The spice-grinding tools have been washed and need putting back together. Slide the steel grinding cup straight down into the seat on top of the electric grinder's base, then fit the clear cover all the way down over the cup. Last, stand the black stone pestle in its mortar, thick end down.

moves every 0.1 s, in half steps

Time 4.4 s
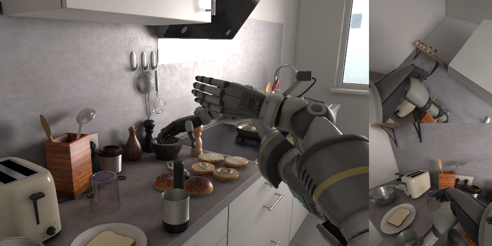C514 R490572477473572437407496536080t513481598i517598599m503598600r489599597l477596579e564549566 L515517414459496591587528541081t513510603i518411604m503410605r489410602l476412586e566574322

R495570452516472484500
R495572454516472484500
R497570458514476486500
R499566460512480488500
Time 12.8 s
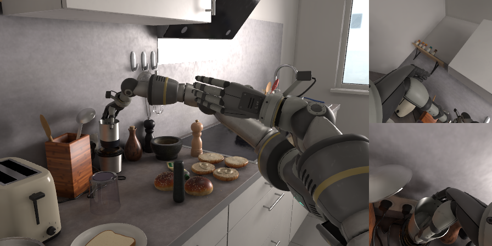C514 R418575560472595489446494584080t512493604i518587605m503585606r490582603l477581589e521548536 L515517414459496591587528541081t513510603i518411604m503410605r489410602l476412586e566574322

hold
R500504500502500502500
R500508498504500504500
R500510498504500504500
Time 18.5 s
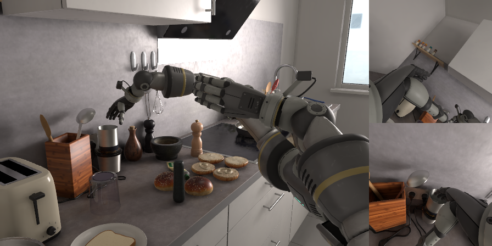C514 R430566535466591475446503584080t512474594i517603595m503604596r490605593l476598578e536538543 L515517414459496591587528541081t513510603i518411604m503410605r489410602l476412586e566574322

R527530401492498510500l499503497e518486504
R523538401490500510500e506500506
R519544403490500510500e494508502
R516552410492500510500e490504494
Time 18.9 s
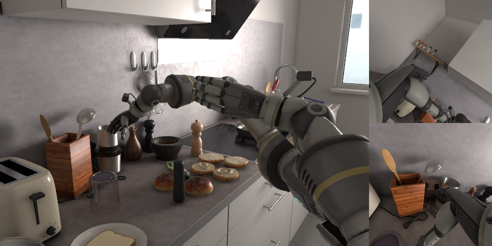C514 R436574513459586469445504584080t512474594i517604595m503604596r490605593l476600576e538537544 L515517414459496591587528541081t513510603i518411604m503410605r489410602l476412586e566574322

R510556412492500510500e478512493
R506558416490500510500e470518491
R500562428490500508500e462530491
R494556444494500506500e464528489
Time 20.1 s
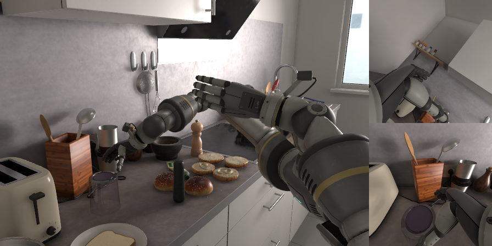C514 R435593490451579463445505583080t512474594i517604595m503604596r490605593l476600575e527544540 L515517414459496591587528541081t513510603i518411604m503410605r489410602l476412586e566574322

R484530486e476528497
R480538485e470530489
R480536483e474524489
R482534484e476530491
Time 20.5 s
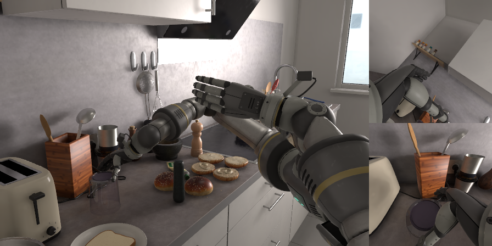C514 R432600487451579463445505583080t512474594i517604595m503604596r490605593l476600575e521550538 L515517414459496591587528541081t513510603i518411604m503410605r489410602l476412586e566574322

R484528488e482522492
R492514494e490512494
Re496506498
hold
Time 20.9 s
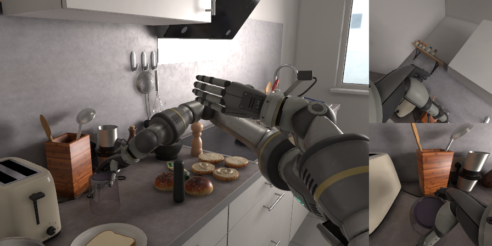C514 R430604485451579463445505583080t512474594i517604595m503604596r490605593l476600575e519554537 L515517414459496591587528541081t513510603i518411604m503410605r489410602l476412586e566574322

hold
Ri500499501m500498501r500498501l501498502
Rt500503503i500496504m500495504r500495504l501495505
hold
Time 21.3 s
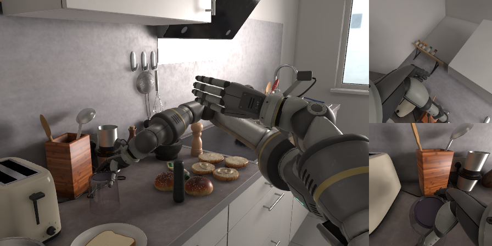C514 R430604485451579463445505583080t512476596i517602597m503601598r490602595l476597579e519554537 L515517414459496591587528541081t513510603i518411604m503410605r489410602l476412586e566574322

Rt500503502i500494504m500495503r500495503l500495504
Rt500503501i500492504m500494503r500494504l500495504
Rt500503502i500496502m500495503r500494503
Rt500502501m500495503r499495503l500496503
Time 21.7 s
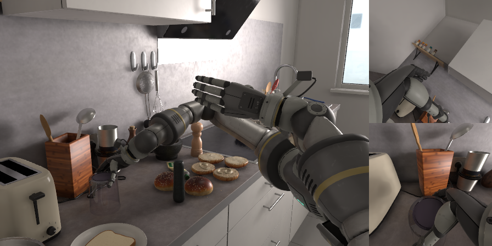C514 R430604485451579463445505583080t513479598i517596601m503595602r490595599l477592583e519554537 L515517414459496591587528541081t513510603i518411604m503410605r489410602l476412586e566574322

Rt500498499m500495503r499495503l500495504
Rt500497498m500495503r500496502l500494504
Rm500495501r500495501
Rm500495500r500495501
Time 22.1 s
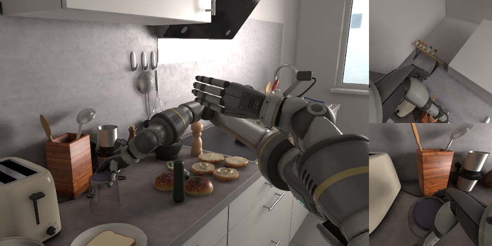C514 R430604485451579463445505583080t513476596i517596601m503590605r489589602l476585587e519554537 L515517414459496591587528541081t513510603i518411604m503410605r489410602l476412586e566574322

Rt500506502i500496501m500499500r500497500l500501500
Rt500515506i500492503m500498501r500498501
Rt500522508i500488504m500494502r500496501
Ri500489503m500491501r501494501
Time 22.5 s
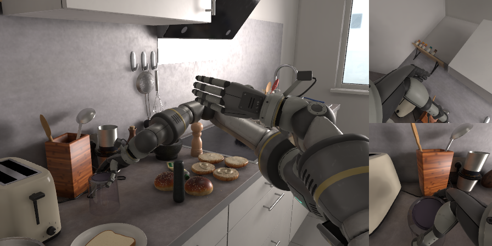C514 R430604485451579463445505583080t515485600i518592602m503590605r489589602l477585587e519554537 L515517414459496591587528541081t513510603i518411604m503410605r489410602l476412586e566574322

Rt497515504i499488503m500489501r501493502l500501500
Rt496513503r501493502
hold
Rt495512502m501489501
R500500500
R500482500
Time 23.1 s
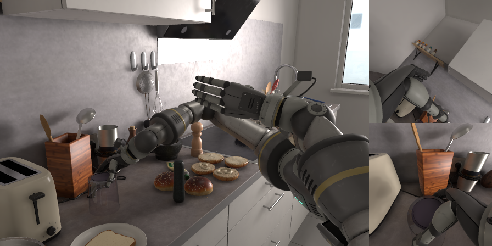C514 R430603485451579463445505583080t514487602i518591602m503590605r489589602l476586587e519554537 L515517414459496591587528541081t513510603i518411604m503410605r489410602l476412586e566574322

R500458502
R502432510500504502500
R505418522500506502500t496510502m500488501
R507412538500510500500
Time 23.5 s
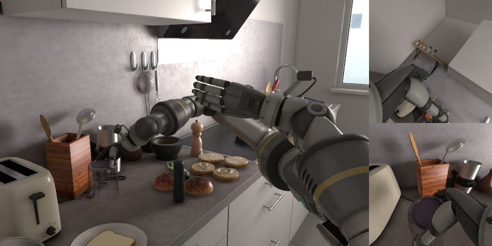C514 R430591487450579464447505585080t513487601i518591602m503590605r489589602l476586587e522549538 L515517414459496591587528541081t513510603i518411604m503410605r489410602l476412586e566574322

R507412554500512498500
R510414566500514500500
R510418572500514500500
R506424578500514500500t497509502i500489503r502492502
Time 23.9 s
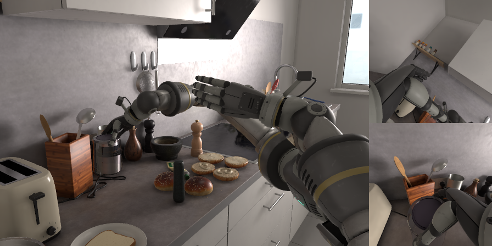C514 R432572501447579469456505589080t512487601i518590602m503590605r489589602l476586587e529544542 L515517414459496591587528541081t513510603i518411604m503410605r489410602l476412586e566574322

R504430582500514500500
R502434586500514500500
R500438588500514500500
R496442590500516500500
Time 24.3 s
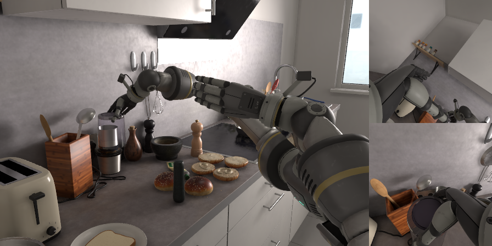C514 R432557520444579475465505594080t512486601i518590602m503589605r490589603l476586587e533542545 L515517414459496591587528541081t513510603i518411604m503410605r489410602l476412586e566574322

R492448592500516500500
R487456594500514500500
R479464599502514500500
R469478599502514500500
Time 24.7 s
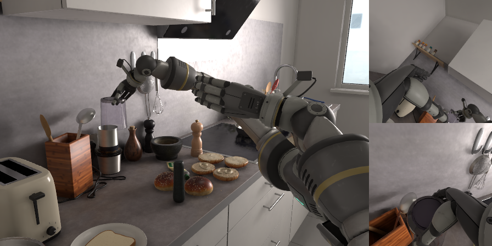C514 R429547541442579481476506597080t512486601i518590602m503589605r490589603l476586587e533541543 L515517414459496591587528541081t513510603i518411604m503410605r489410602l476412586e566574322

R460492593500514502500
R456508579500512502500t498509502i498489503m500488501
R456518563500510500500
R465520543500508500500
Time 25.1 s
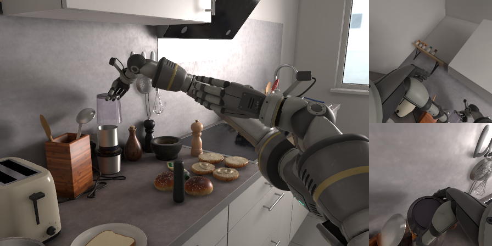C514 R420548559440579486484506599080t513486601i517590602m503589605r490588603l476586587e523545535 L515517414459496591587528541081t513510603i518411604m503410605r489410602l476412586e566574322

R477516529
R490508516502502502500
hold
hold
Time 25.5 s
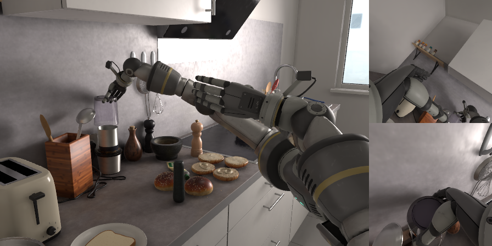C514 R417550563439579487486505599080t513486601i517590602m503589605r490588603l476586587e519548531 L515517414459496591587528541081t513510603i518411604m503410605r489410602l476412586e566574322

hold
R502514500500500498500
R504528500500500494500
R504542502i500488503
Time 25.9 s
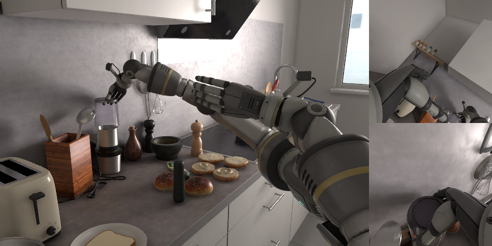C514 R417553563441580488486505599080t513486601i517590602m503589605r490588603l476586587e520548533 L515517414459496591587528541081t513510603i518411604m503410605r489410602l476412586e566574322

R502550500
R502554500
R500548500
R500538500
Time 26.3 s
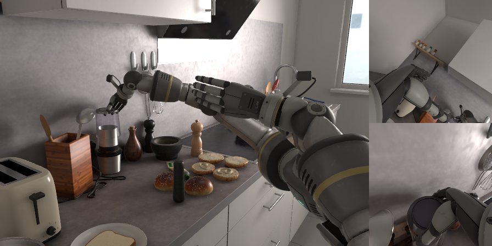C514 R418564563441580488486505599080t513486601i518590603m503589606r490588603l476586587e523551541 L515517414459496591587528541081t513510603i518411604m503410605r489410602l476412586e566574322

R500528500
R502514500
hold
hold
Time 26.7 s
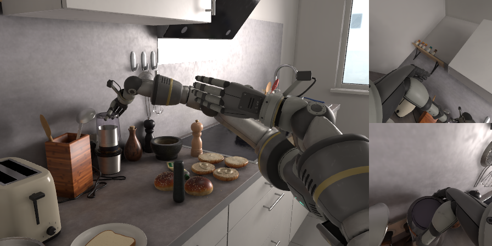C514 R418568562441580488486505599080t513486601i518590603m503589606r490588603l476586587e524552543 L515517414459496591587528541081t513510603i518411604m503410605r489410602l476412586e566574322

hold
hold
R498504500
R500508500
R500512500
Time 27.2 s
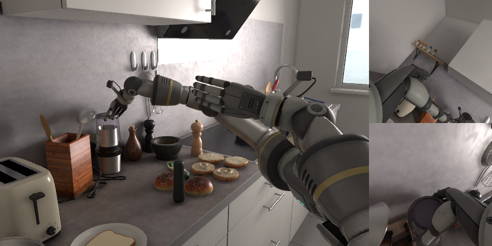C514 R418569562442580488486505599080t513486601i518590603m503589606r490588603l476586587e524552543 L515517414459496591587528541081t513510603i518411604m503410605r489410602l476412586e566574322

R500512500t498510502i499489503
R500510500
R500510500
R500512500
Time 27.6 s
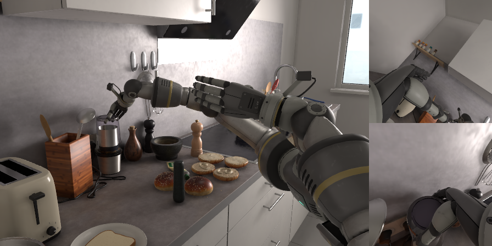C514 R418572562442580488486505599080t514486601i518590603m503589606r490588603l476586587e525553544 L515517414459496591587528541081t513510603i518411604m503410605r489410602l476412586e566574322

R500512500
R500510500
R500510500
R500512500
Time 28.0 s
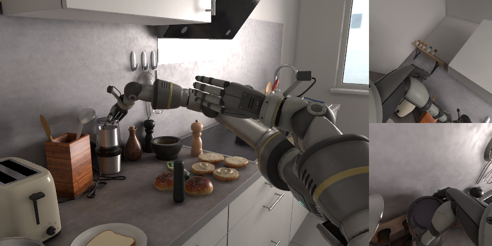C514 R418574562441580488486505599080t514487601i518590603m503589606r490588603l476586587e525554545 L515517414459496591587528541081t513510603i518411604m503410605r489410602l476412586e566574322

R500512500
R500512500
R502510500
R502510500
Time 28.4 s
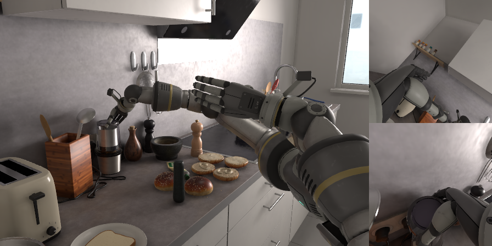C514 R418577562441580488486505599080t514487601i518590603m503589606r490588603l476586587e525554546 L515517414459496591587528541081t513510603i518411604m503410605r489410602l476412586e566574322

R500510500
hold
R500502500
hold
hold
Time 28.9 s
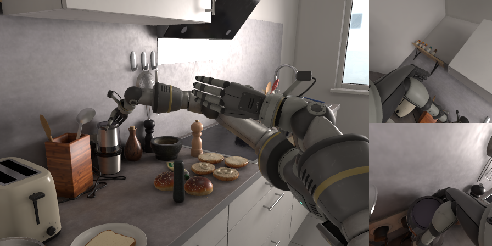C514 R418578562442580488486505599080t514486601i518590603m503589606r490588603l476586587e525555546 L515517414459496591587528541081t513510603i518411604m503410605r489410602l476412586e566574322

Rt497508502i499490503m501490502r501494501
R500500500t499505502i499493502m501493501r501496501
Rt499502501i500498501m500498500r500499500
Rt500501500i500501500m500500499r500501500
Rt500501500m500501499l500501499
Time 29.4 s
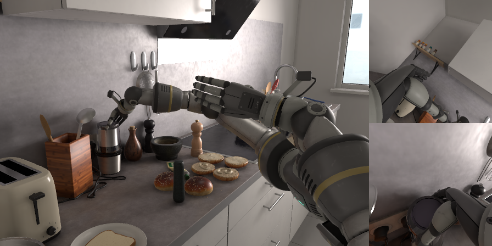C514 R418578562442580488486505599080t514484601i518593602m503590605r489590602l477586587e525555546 L515517414459496591587528541081t513510603i518411604m503410605r489410602l476412586e566574322

Ri500500499r500501500l500502499
Rt500500499m500501499r500501499
Rt501498498i500502498m500503498r500503498l500503498
Rt500494496i500507496m500508495r500507496l501505497
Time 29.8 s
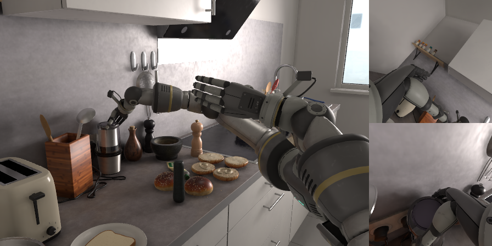C514 R418578562441580488486505599080t514484599i518593601m504592604r489591602l476588586e525555546 L515517414459496591587528541081t513510603i518411604m503410605r489410602l476412586e566574322

Rt497495498m500509495r500510494l500508494
Rt498497499i500504498
hold
Ri500501500l500503497
Rl500503497
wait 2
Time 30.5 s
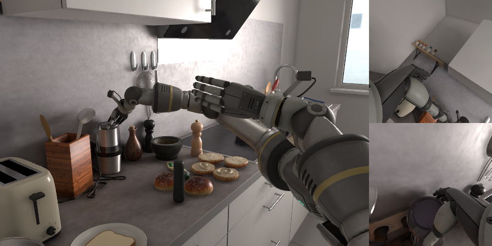C514 R418578562442580488486505599080t512479597i518600598m503601599r489601596l477595580e525555546 L515517414459496591587528541081t513510603i518411604m503410605r489410602l476412586e566574322

E492501
E468506
E435512
E404519
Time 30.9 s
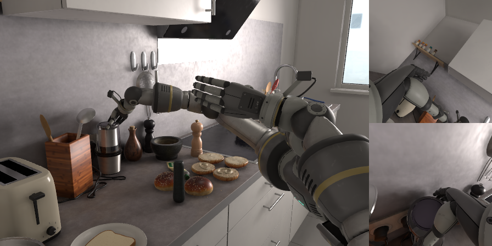C514 R418578562442580488486505599080t512479597i518600598m503601599r489601596l477595580e525555546 L515517414459496591587528541081t513510603i518411604m503410605r489410602l476412586e566574322

E388522
E390521
E412517
E446510
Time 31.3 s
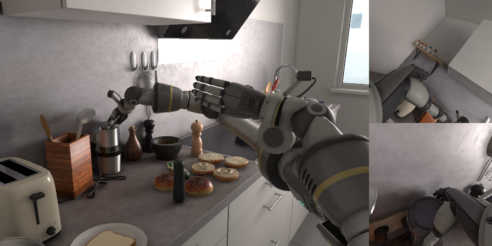C514 R418578562442580488486505599080t512479597i518600598m503601599r489601596l477595580e525555546 L515517414459496591587528541081t513510603i518411604m503410605r489410602l476412586e566574322

hold
hold
hold
hold
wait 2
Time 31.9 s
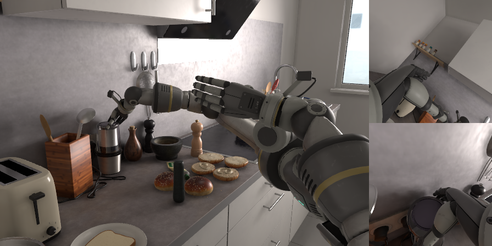C514 R418578562442580488486505599080t512479597i518600598m503601599r489601596l477595580e525555546 L515517414459496591587528541081t513510603i518411604m503410605r489410602l476412586e566574322

R510480502
R519458505
R531442503500498500500
R540442495500494500500
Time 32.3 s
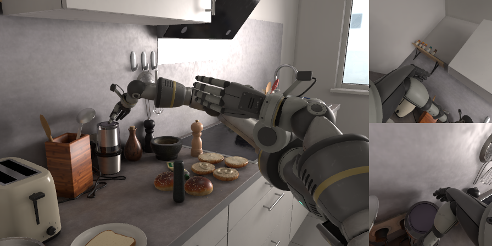C514 R421570563442580487486505599080t512479597i518600598m503601599r489601596l477595580e528552548 L515517414459496591587528541081t513510603i518411604m503410605r489410602l476412586e566574322

R560454482502482499500e557496547
R579470464503468500500
R587488452503462500500
R585504443502462499500
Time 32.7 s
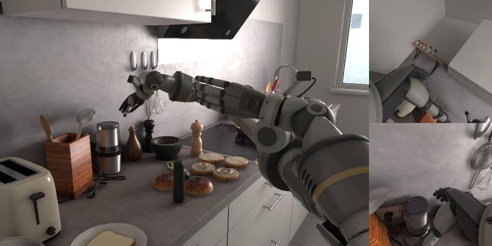C514 R437563556445580477466503594080t512479597i518600598m503601599r489601596l477595580e543554560 L515517414459496591587528541081t513510603i518411604m503410605r489410602l476412586e566574322

R583516437502462499500
R581522435502460499500
R579524435502460499500
R577526434502462499500
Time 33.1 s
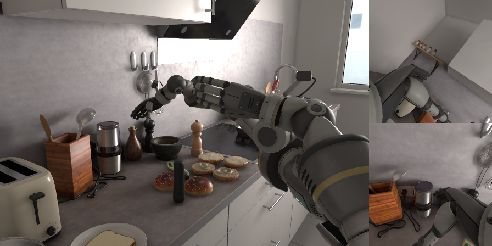C514 R455567542454581464441502581080t512479597i518600598m503601599r489601596l477595580e555565571 L515517414459496591587528541081t513510603i518411604m503410605r489410602l476412586e566574322

R576526432502462499500
R576526432503460497500
R575526430504460499500
R574528429502462499500
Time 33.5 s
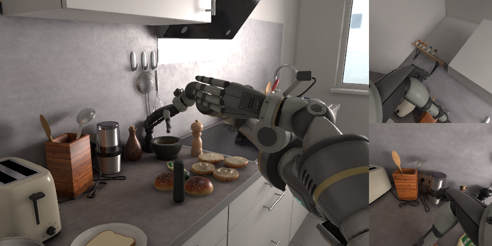C514 R473573526466582455420500560080t512479597i518600598m503601599r489601596l477595580e561577575 L515517414459496591587528541081t513510603i518411604m503410605r489410602l476412586e566574322

R571528429502462499500
R569526430502462499500
R563526432502464499500
R556524439502468499500
